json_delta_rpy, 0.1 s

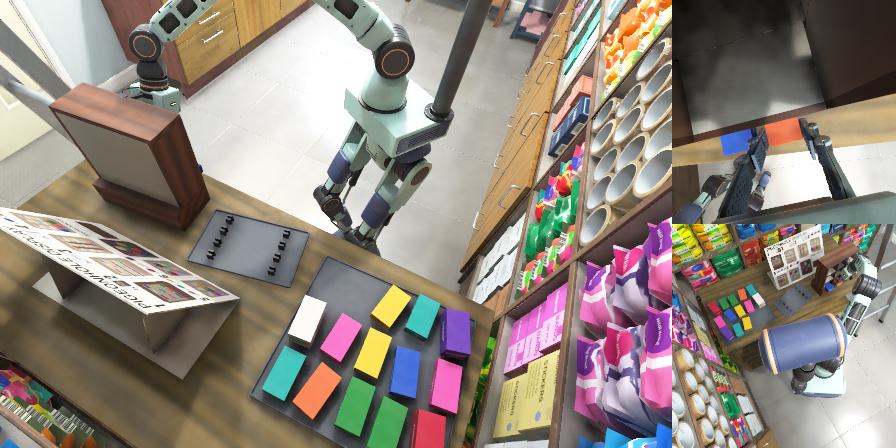R 661 -142 958, 23 18 -96, 61 -79 0, 52. Base. Camera 669 684 1656, -35 -46 -82, -85 52 7

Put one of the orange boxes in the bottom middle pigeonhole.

{"arm": {"position": {"x": 0.2, "y": 0.5, "z": -1.5}, "grip": 0.36}}
